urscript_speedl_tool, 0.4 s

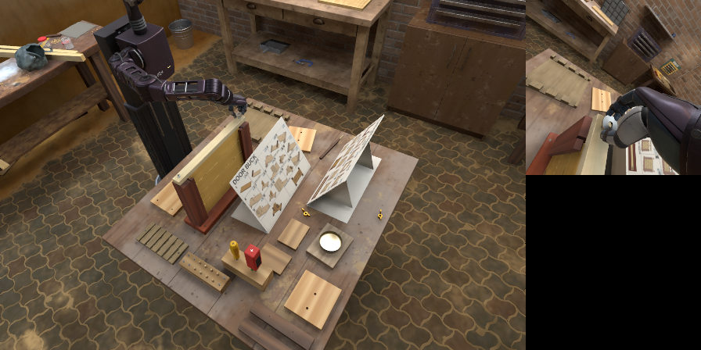R -171 885 1075, 0 100 -1, 76 1 66, 22, tips 13 22 104, 21 56 105, 6 57 105, -8 33 50, -17 31 47. Base. Camera 1232, -6 77 64, 100 8 0

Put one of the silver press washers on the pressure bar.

speedl(in_tool([0.000, 0.000, 0.018, 0.00, 0.00, 0.00]), a=5)
rq_move(233)
set_thumb([0.000, 0.000, 0.000])
set_index([0.000, 0.000, 0.000])
set_middle([0.000, 0.000, 0.000])
set_ring([0.000, 0.000, 0.000])
set_little([0.000, 0.000, 0.000])
set_base([0.000, 0.000, 0.000])
